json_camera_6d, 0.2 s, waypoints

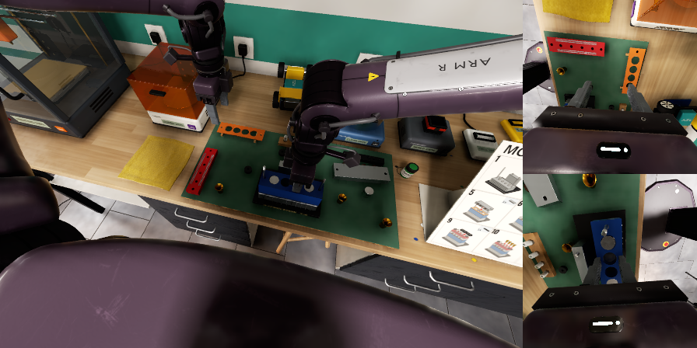R 96 19 546, 0 51 86, -25 83 -49, 32. L -116 -177 585, 0 51 86, 24 -83 50, 66. Base. Camera 1358, 0 -51 -86
{"right": {"position": [0.096, 0.019, 0.546], "rotation": [0.968, 0.214, -0.128, -0.249, 0.833, -0.493], "gripper": 0.032}, "left": {"position": [-0.116, -0.177, 0.585], "rotation": [-0.971, -0.205, 0.124, 0.240, -0.835, 0.496], "gripper": 0.066}, "base": [0.000, 0.000, 0.000]}

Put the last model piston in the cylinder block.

{"right": {"position": [0.102, 0.004, 0.522], "rotation": [0.968, 0.216, -0.125, -0.250, 0.832, -0.496], "gripper": 0.040}, "left": {"position": [-0.115, -0.177, 0.585], "rotation": [-0.968, -0.213, 0.130, 0.250, -0.835, 0.491], "gripper": 0.066}, "base": [0.000, 0.000, 0.000]}
